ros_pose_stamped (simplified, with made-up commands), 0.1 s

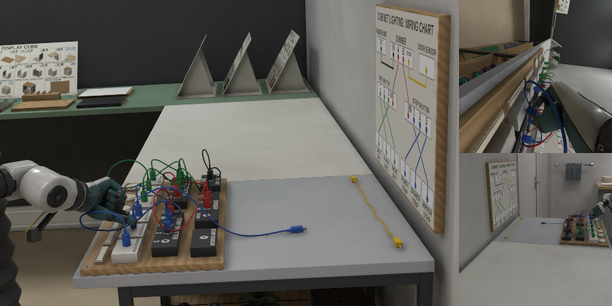R 325 -267 880, 70 -42 -58, 55 83 7, 0, tips 13 37 123, 16 58 126, 7 45 63, -10 43 56, -22 42 51. Base. Camera -439 -1380 1363, 67 70 -25, 71 -70 -6
pose: {position: {x: 0.3248, y: -0.2670, z: 0.8804}, orientation: {x: 0.271, y: 0.846, z: -0.105, w: 0.446}}
gripper: {position: 0.0000}
thumb: {thumb_x: 0.0129, thumb_y: 0.0371, thumb_z: 0.1234}
index: {index_x: 0.0157, index_y: 0.0583, index_z: 0.1256}
middle: {middle_x: 0.0069, middle_y: 0.0453, middle_z: 0.0628}
ring: {ring_x: -0.0097, ring_y: 0.0430, ring_z: 0.0558}
little: {little_x: -0.0219, little_y: 0.0420, little_z: 0.0511}
base: {forward: 0.0000, left: 0.0000, turn_left: 0.000}

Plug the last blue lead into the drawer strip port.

pose: {position: {x: 0.3231, y: -0.2691, z: 0.8684}, orientation: {x: 0.270, y: 0.850, z: -0.108, w: 0.440}}
thumb: {thumb_x: 0.0189, thumb_y: 0.0645, thumb_z: 0.1109}
index: {index_x: 0.0218, index_y: 0.0279, index_z: 0.1105}
middle: {middle_x: 0.0068, middle_y: 0.0453, middle_z: 0.0625}
ring: {ring_x: -0.0098, ring_y: 0.0431, ring_z: 0.0555}
little: {little_x: -0.0216, little_y: 0.0420, little_z: 0.0511}
base: {forward: 0.0002, left: -0.0001, turn_left: -0.001}
